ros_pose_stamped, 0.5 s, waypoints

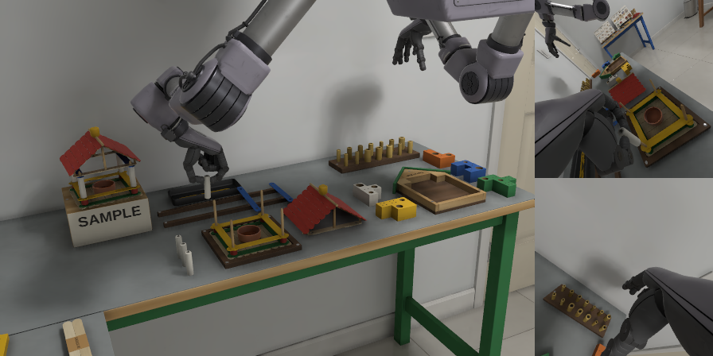R 511 -259 317, 0 0 -100, 100 0 0, 96, tips 15 -12 123, 26 105 124, 5 106 125, -16 106 122, -40 102 103. L 335 413 146, 0 0 -100, 0 100 0, 2, tips 15 -32 108, 21 -54 110, 5 -44 69, -11 -41 62, -27 -39 56. Base. Camera -826 727 628, 86 -34 -37, -39 -92 -5
right_pose: {position: {x: 0.5111, y: -0.2587, z: 0.3171}, orientation: {x: -0.707, y: -0.707, z: 0.000, w: 0.000}}
right_gripper: {position: 0.0960}
right_thumb: {thumb_x: 0.0150, thumb_y: -0.0120, thumb_z: 0.1231}
right_index: {index_x: 0.0259, index_y: 0.1054, index_z: 0.1244}
right_middle: {middle_x: 0.0050, middle_y: 0.1063, middle_z: 0.1253}
right_ring: {ring_x: -0.0161, ring_y: 0.1062, ring_z: 0.1217}
right_little: {little_x: -0.0397, little_y: 0.1020, little_z: 0.1032}
left_pose: {position: {x: 0.3347, y: 0.4131, z: 0.1465}, orientation: {x: 0.002, y: -1.000, z: -0.002, w: 0.001}}
left_gripper: {position: 0.0024}
left_thumb: {thumb_x: 0.0152, thumb_y: -0.0315, thumb_z: 0.1084}
left_index: {index_x: 0.0215, index_y: -0.0542, index_z: 0.1104}
left_middle: {middle_x: 0.0050, middle_y: -0.0438, middle_z: 0.0692}
left_ring: {ring_x: -0.0115, ring_y: -0.0411, ring_z: 0.0616}
left_little: {little_x: -0.0274, little_y: -0.0388, little_z: 0.0559}
base: {forward: 0.0000, left: 0.0000, turn_left: 0.000}

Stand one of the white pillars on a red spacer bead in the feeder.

right_pose: {position: {x: 0.5111, y: -0.2589, z: 0.3171}, orientation: {x: -0.707, y: -0.707, z: 0.000, w: 0.000}}
left_pose: {position: {x: 0.3436, y: 0.2878, z: 0.1501}, orientation: {x: 0.002, y: -1.000, z: -0.003, w: 0.001}}
left_gripper: {position: 0.0004}
left_thumb: {thumb_x: 0.0160, thumb_y: -0.0346, thumb_z: 0.1076}
left_index: {index_x: 0.0215, index_y: -0.0512, index_z: 0.1089}
left_middle: {middle_x: 0.0050, middle_y: -0.0438, middle_z: 0.0691}
left_ring: {ring_x: -0.0114, ring_y: -0.0406, ring_z: 0.0620}
left_little: {little_x: -0.0271, little_y: -0.0383, little_z: 0.0562}
base: {forward: 0.0000, left: 0.0001, turn_left: 0.000}
